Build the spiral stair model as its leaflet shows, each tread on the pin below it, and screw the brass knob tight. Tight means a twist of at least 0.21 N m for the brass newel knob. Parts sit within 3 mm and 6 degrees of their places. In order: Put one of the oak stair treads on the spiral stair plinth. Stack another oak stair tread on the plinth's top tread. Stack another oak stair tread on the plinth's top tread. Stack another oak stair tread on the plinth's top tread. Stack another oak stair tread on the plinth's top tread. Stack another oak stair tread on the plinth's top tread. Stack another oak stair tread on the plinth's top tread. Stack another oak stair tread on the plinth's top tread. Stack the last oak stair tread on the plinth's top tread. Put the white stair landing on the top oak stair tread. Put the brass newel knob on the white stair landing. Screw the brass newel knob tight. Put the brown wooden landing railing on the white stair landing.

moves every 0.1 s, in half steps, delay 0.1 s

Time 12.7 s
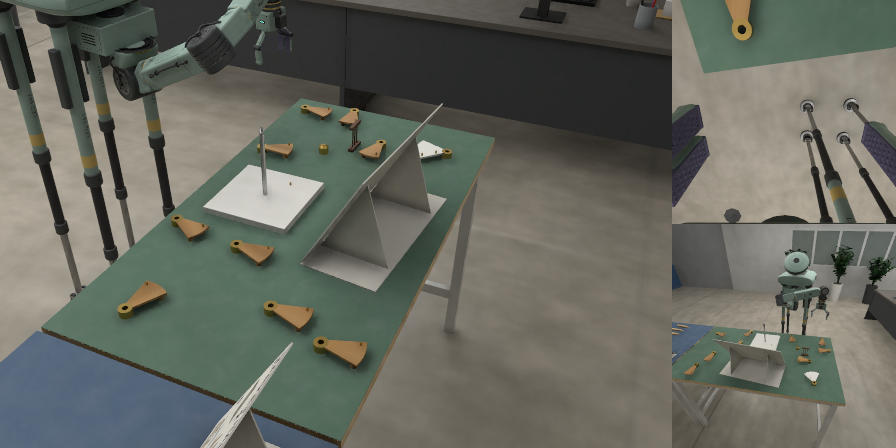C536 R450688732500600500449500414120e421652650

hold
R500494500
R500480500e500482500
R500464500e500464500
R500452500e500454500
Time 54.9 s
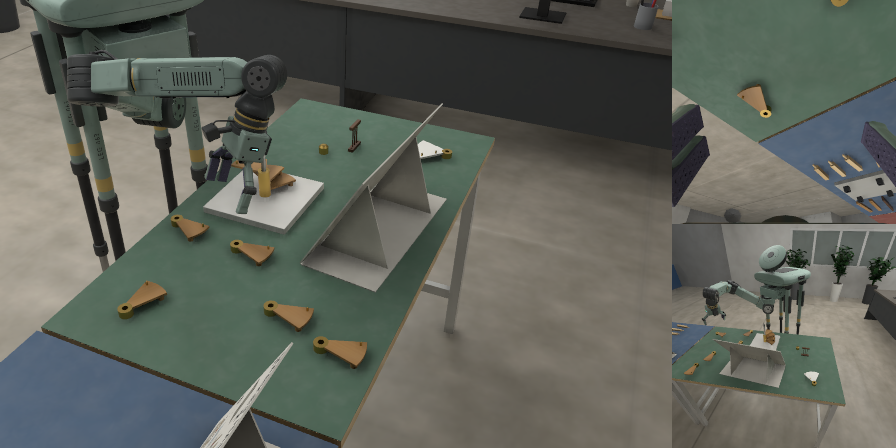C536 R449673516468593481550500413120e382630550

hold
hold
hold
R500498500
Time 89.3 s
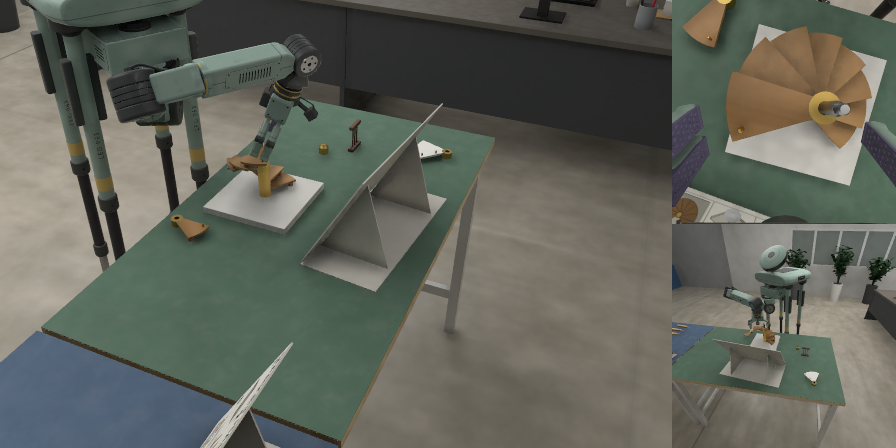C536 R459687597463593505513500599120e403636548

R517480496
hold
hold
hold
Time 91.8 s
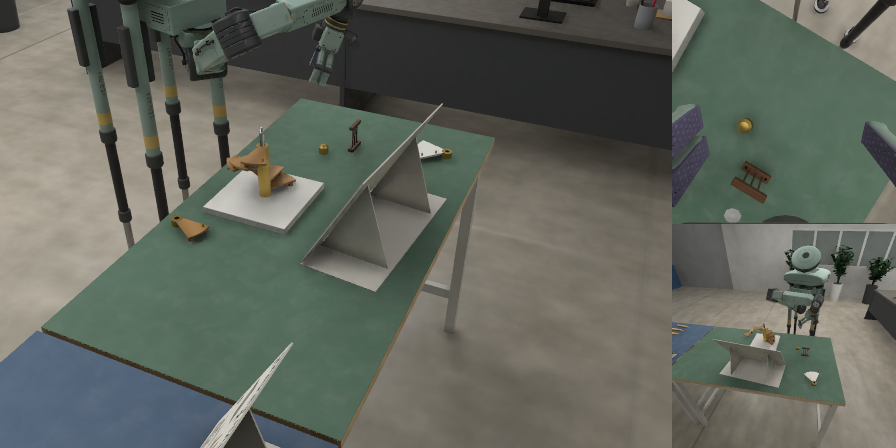C536 R484684688463593495487500599120e441634629

hold
hold
R499500498
R491500489500498500500
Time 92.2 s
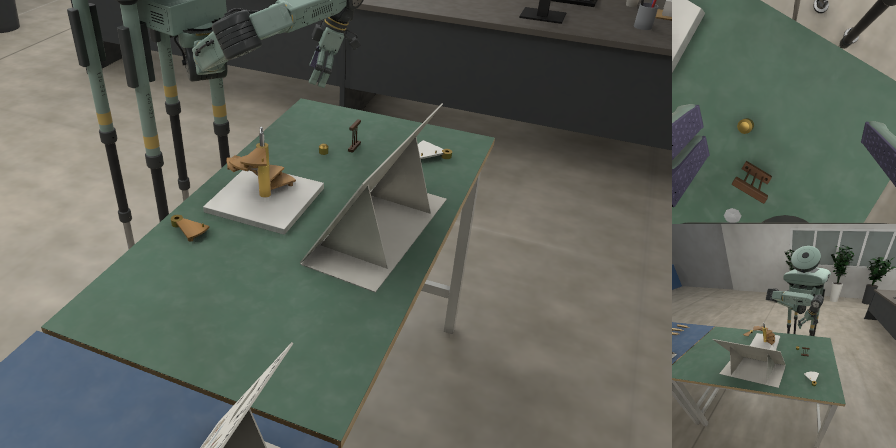C536 R484684688463593496487500599120e441634628

R479500478500494500500
R458500458502490499500
R438500438502486499500
R424500418502482499500
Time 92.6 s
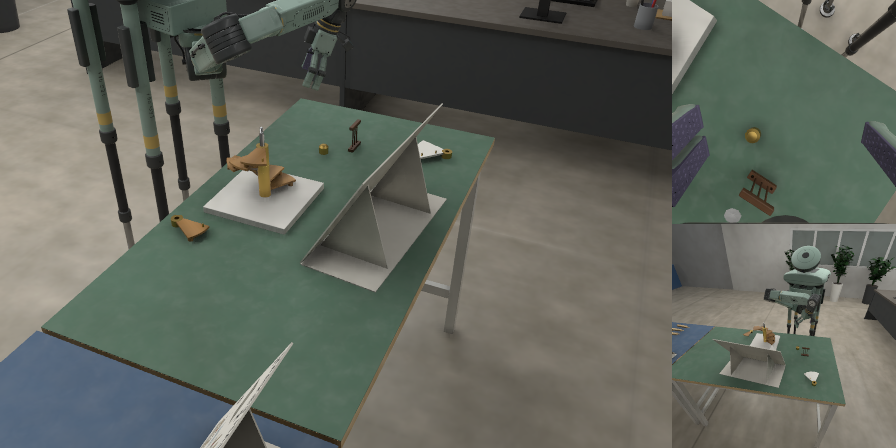C536 R477684681464593494482499598120e436636625

R413502406502478499500
R413504402502476499500e365522471
R409504397502474499500e342496495
R412502397500474500500e341486515
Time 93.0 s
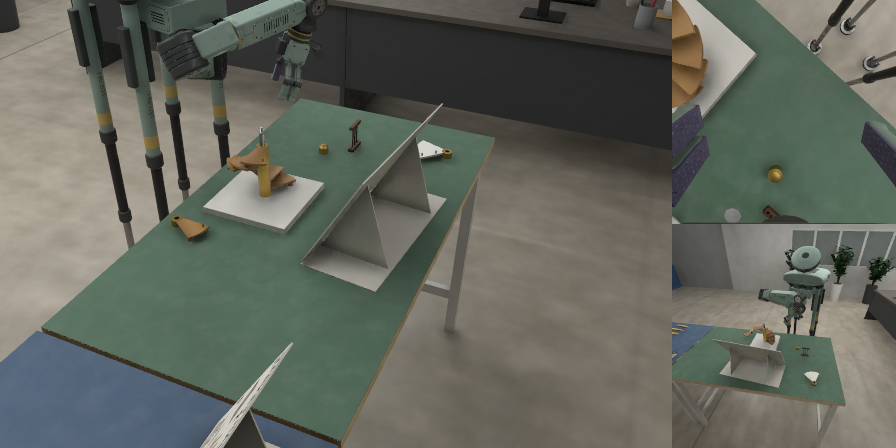C536 R459684661467594490466498594120e411642616

R414504396500476500500e345492529
R416506392500474500500e351500539
R418508391498474501500e365508545
R424508390497474499500e379502556
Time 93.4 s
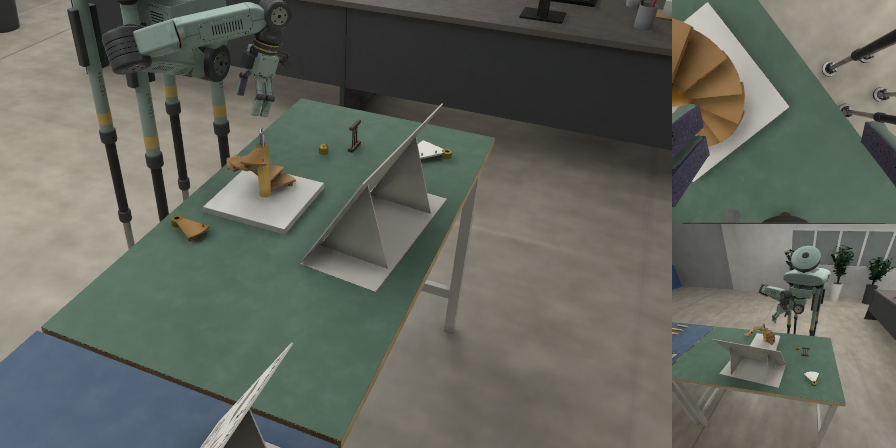C536 R441685639471594485449498586120e377642621

R426510386497472499500e391488570
R432510384497472502500e414488565
R437514381497472502500e433504551
R443522375496470500500e446530530
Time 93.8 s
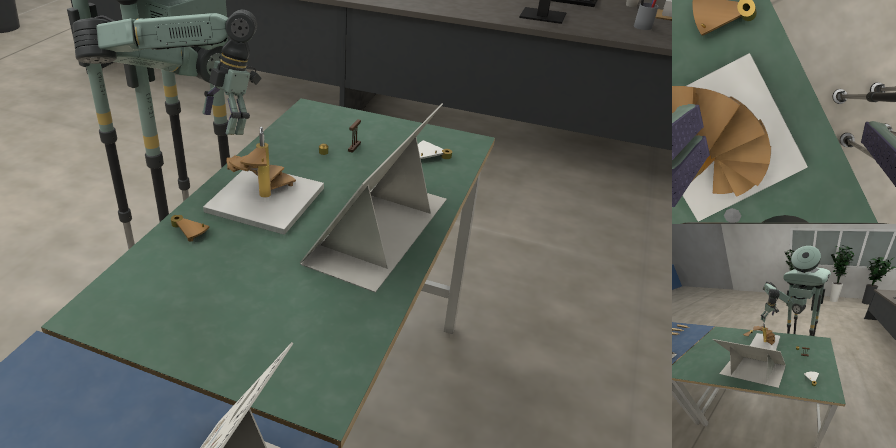C536 R426688615474594479434498575120e355642633

R449532376496470500500e459524524
R457546382494472502500e473516517
R463560388494474502500e482526505
R474584400494478502500
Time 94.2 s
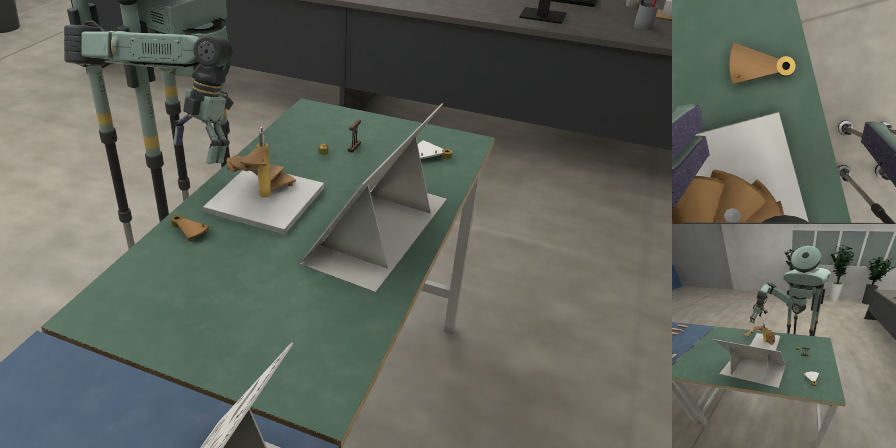C536 R416696590478594473420499559120e346646639

R482602421494482502500
R491608446496486500500
R497600469496492500500
R500574486
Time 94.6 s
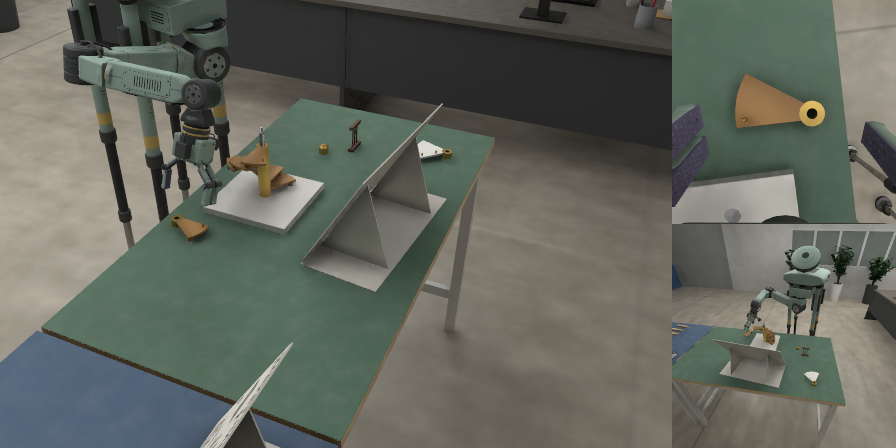C536 R412716575481593469413499550120e344657636

R501546494497498499500
R502522499
R500508500
hold
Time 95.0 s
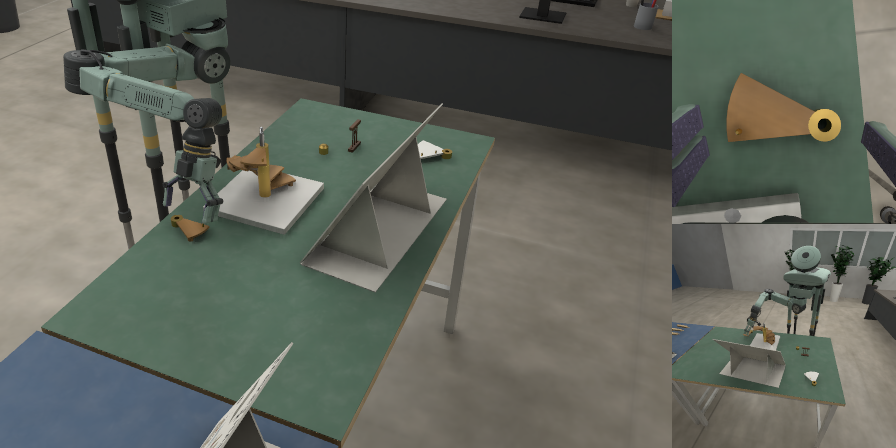C536 R412725574481593467413500549120e344662635

hold
R501514502
R501528502
R501534502
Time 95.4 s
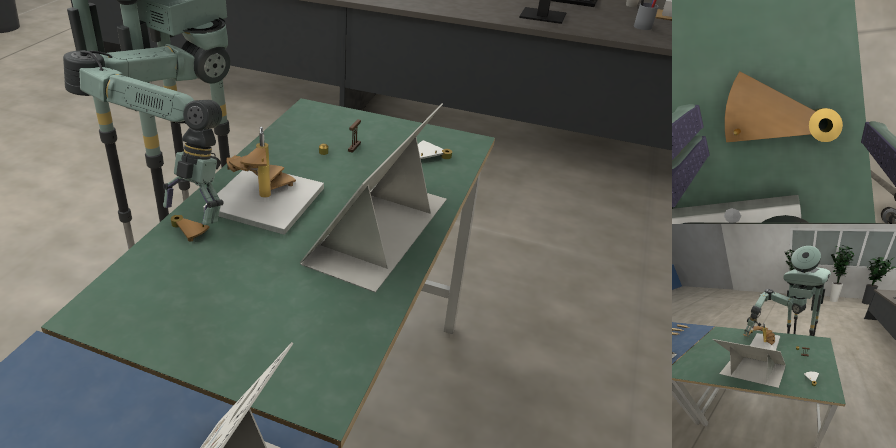C536 R412727575481593467413500549120e343662635

R500530500500500500473
R500518500
hold
hold
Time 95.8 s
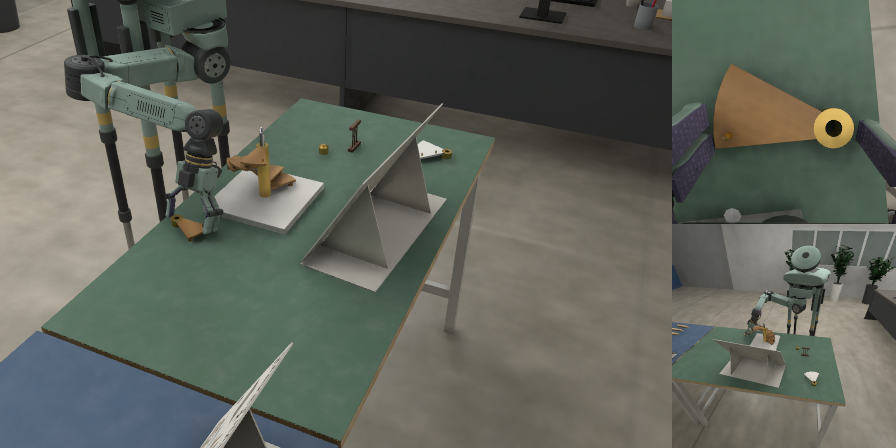C536 R412732574481593467413500549110e343665634

hold
hold
R500498500
R500484500e497502502
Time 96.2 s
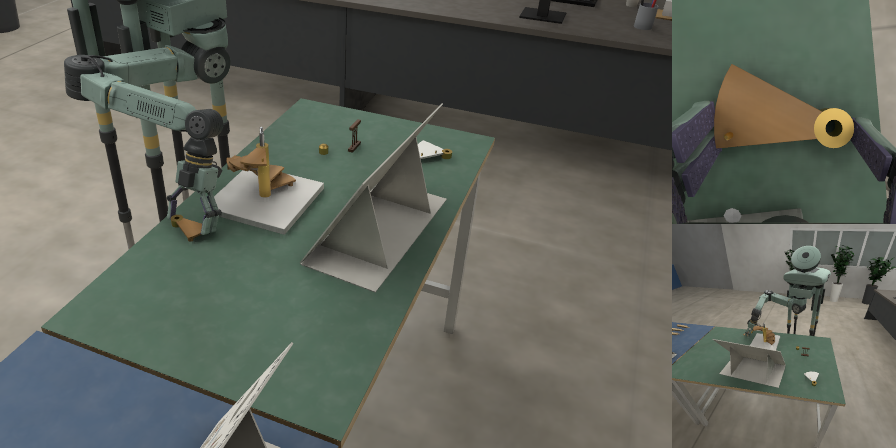C536 R413732575481593467413500549104e343665634

R500464500e499490503
R501430502
R507396503
R515376509502502499500
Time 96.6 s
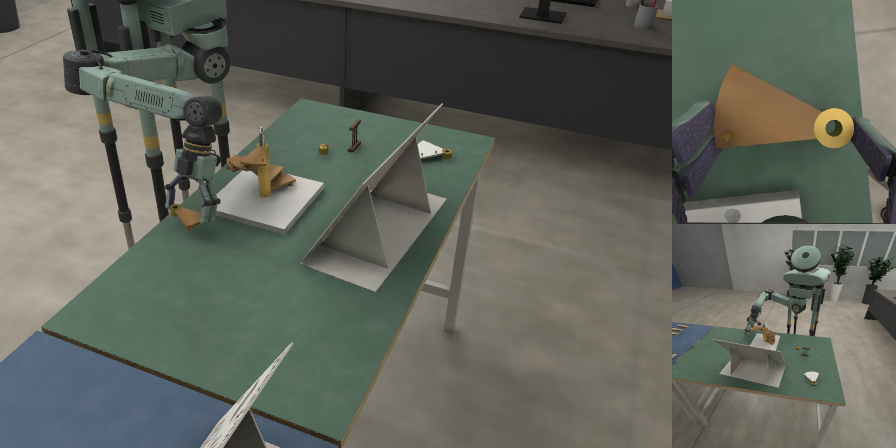C536 R413721575482593467413500549104e343662635

R526366514503506501500
R543370522501510502500
R562382534501514502500
R588408548503518501500e577458460
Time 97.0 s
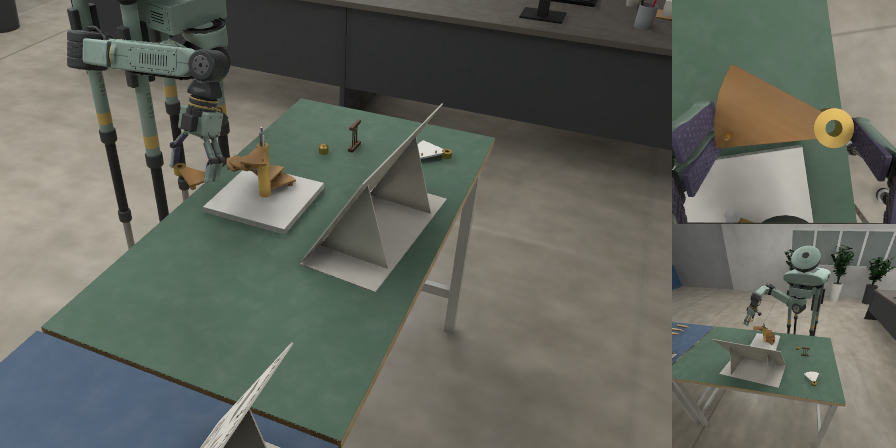C536 R420694579480593469415500553104e348648635

R609436558503524501500e596480443
R620460561501532502500e614484441
R623470561500536500500e627478449
R609472551498536501500e615472468
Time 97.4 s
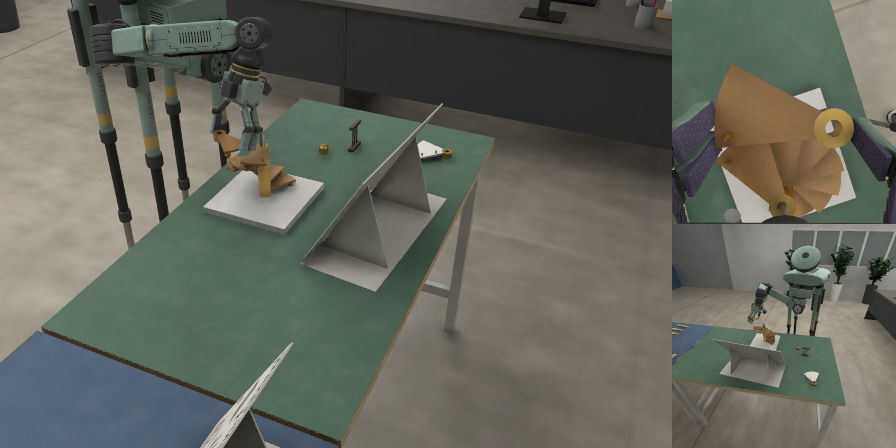C536 R443681591474593474428499569104e368641625

R592472543498534501500
R563484528500524500500
R536498515499514498500
R513502506
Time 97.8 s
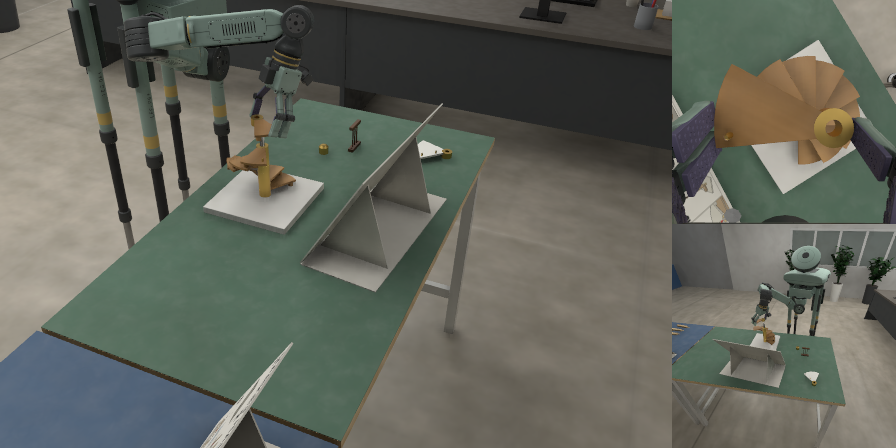C536 R460677599468593480444499583104e390635621

R504500502
R500500500500500500500
R500500500
R500502500
R501510502
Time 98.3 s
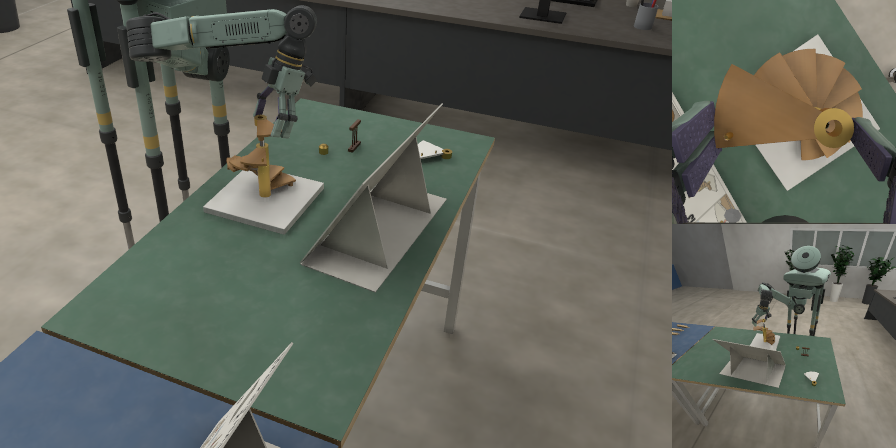C536 R461677599468593480446500584104e391635621

R501520502
R500526500
R500530500
R500532500
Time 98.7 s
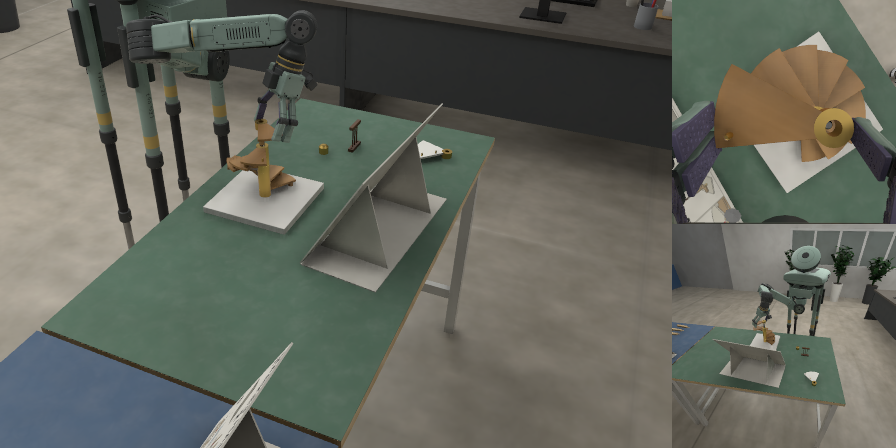C536 R461681599468593480446500584104e391636620

R500532500
R500530500
R500528500
R500524500
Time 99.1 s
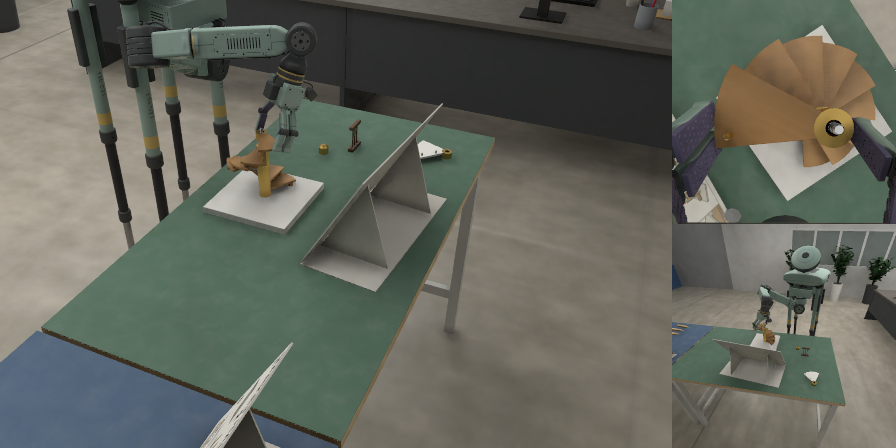C536 R461688599468593480446500584104e391639619

R500518500
R500512500
hold
hold
